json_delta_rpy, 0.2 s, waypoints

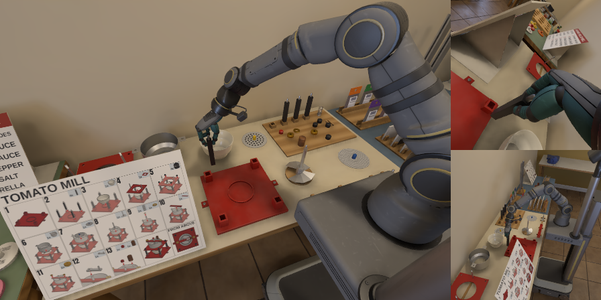R 460 338 958, 0 0 -100, 10 100 0, 5, tips 13 26 105, 14 50 106, 6 37 53. Base. Camera -64 422 1409, 71 -18 -68, -31 -95 -6

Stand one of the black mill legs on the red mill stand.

{"arm": {"position": {"x": -13.1, "y": 22.1, "z": -15.7}, "rotation": {"roll": -0.1, "pitch": 0.0, "yaw": 5.5}, "grip": 0.00, "thumb": {"thumb_x": 1.1, "thumb_y": 11.4, "thumb_z": -3.1}, "index": {"index_x": 0.9, "index_y": -10.4, "index_z": -4.4}, "middle": {"middle_x": 0.0, "middle_y": 0.0, "middle_z": -0.1}}, "base": {"forward": 0.1, "left": 0.0, "turn_left": 0.0}}
